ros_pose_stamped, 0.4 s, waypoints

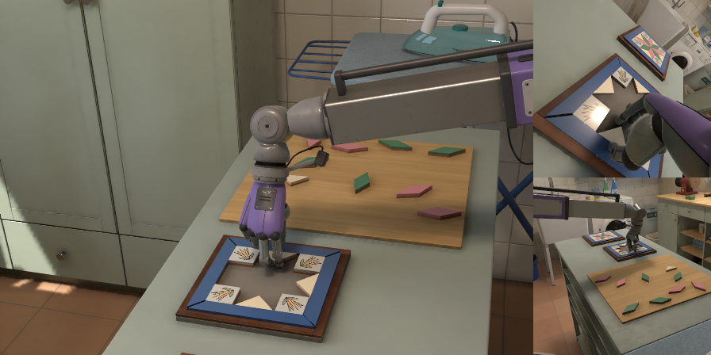R 739 196 31, 3 -24 -97, -11 96 -25, 31, tips 15 24 122, 24 70 123, 6 70 122, -8 28 67, -17 30 59. Base. Camera 285 1260 814, 35 -80 -48, -92 -38 -4
pose: {position: {x: 0.7386, y: 0.1957, z: 0.0308}, orientation: {x: -0.058, y: 0.991, z: -0.123, w: 0.008}}
gripper: {position: 0.0311}
thumb: {thumb_x: 0.0152, thumb_y: 0.0241, thumb_z: 0.1217}
index: {index_x: 0.0242, index_y: 0.0703, index_z: 0.1228}
middle: {middle_x: 0.0062, middle_y: 0.0701, middle_z: 0.1225}
ring: {ring_x: -0.0077, ring_y: 0.0277, ring_z: 0.0672}
little: {little_x: -0.0174, little_y: 0.0300, little_z: 0.0592}
base: {forward: 0.0000, left: 0.0000, turn_left: 0.000}

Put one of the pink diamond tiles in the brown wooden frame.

pose: {position: {x: 0.7388, y: 0.1917, z: 0.0305}, orientation: {x: -0.058, y: 0.991, z: -0.123, w: 0.007}}
gripper: {position: 0.0313}
thumb: {thumb_x: 0.0153, thumb_y: 0.0235, thumb_z: 0.1216}
index: {index_x: 0.0237, index_y: 0.0706, index_z: 0.1222}
middle: {middle_x: 0.0061, middle_y: 0.0698, middle_z: 0.1225}
ring: {ring_x: -0.0084, ring_y: 0.0303, ring_z: 0.0751}
little: {little_x: -0.0177, little_y: 0.0318, little_z: 0.0682}
base: {forward: 0.0000, left: 0.0002, turn_left: 0.000}
